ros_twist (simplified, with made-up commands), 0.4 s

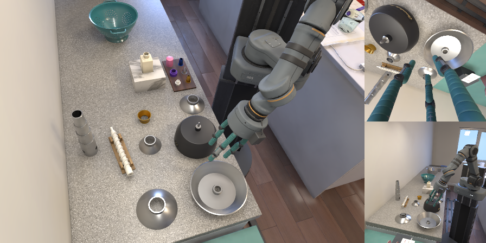R 503 -103 157, 16 -33 -93, -8 94 -34, 58. Base. Camera 978 -176 912, -60 -7 -80, -21 97 8

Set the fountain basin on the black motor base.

twist: {linear: {x: 0.054, y: 0.040, z: -0.073}, angular: {x: 0.34, y: -0.29, z: -0.47}}
gripper: {position: 0.058}
cmd_vel: {linear: {x: 0.000, y: 0.000}, angular: {z: 0.000}}
